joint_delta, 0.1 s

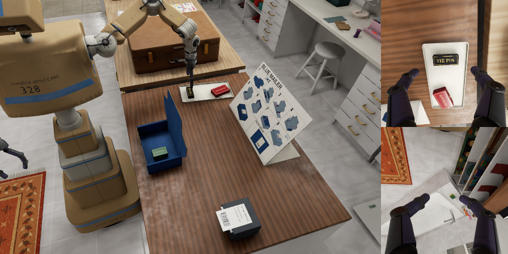R joints 117 38 -111 133 -63 -8 94, 372 -185 1016, 34 20 -92, -4 98 20, 61, tips 0 -39 146, 0 39 146. L joints 43 125 -78 96 -58 24 56, 60 672 971, 1 -3 -100, -97 24 -2, 108, tips 0 63 146, 0 -62 147. Torso joints 538. Base. Camera 1121 221 1865, -61 26 -75, 39 92 1

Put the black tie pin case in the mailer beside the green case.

R500499500500500500501501t500500500i500500500 L506504492509507479511501t500499500i500500500 B500500500
